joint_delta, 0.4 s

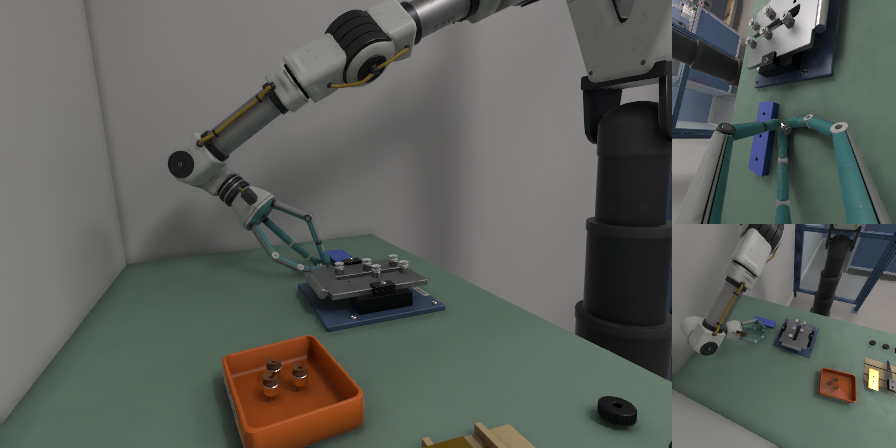R joints 70 0 126 25 -108 -105 9, 462 -267 893, -62 41 -67, 56 -37 -74, 12, tips 0 -12 200, 12 4 199, -12 4 199. Torso joints 533. Base. Camera 684 450 1111, -33 -92 -19, -93 35 -6

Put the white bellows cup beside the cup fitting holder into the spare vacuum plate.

R508491496521501501490488t500505498i494499498m506499498 B500500500
